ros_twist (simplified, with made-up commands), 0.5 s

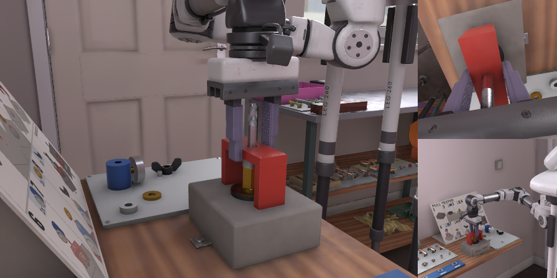R 656 221 116, -1 0 -100, 100 -5 -1, 40. Camera 934 616 256, -46 -85 -25, -88 47 0

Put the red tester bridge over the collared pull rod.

twist: {linear: {x: -0.001, y: 0.000, z: -0.002}, angular: {x: 0.00, y: 0.00, z: 0.00}}
gripper: {position: 0.057}
